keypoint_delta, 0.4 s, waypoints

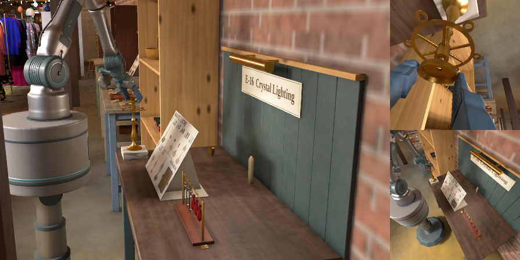R -330 384 2210, 16 78 61, -93 -8 35, 55. Base. Camera 681, 0 24 97, 100 0 0

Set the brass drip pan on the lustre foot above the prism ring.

R500509500495500501503501498 B500500500
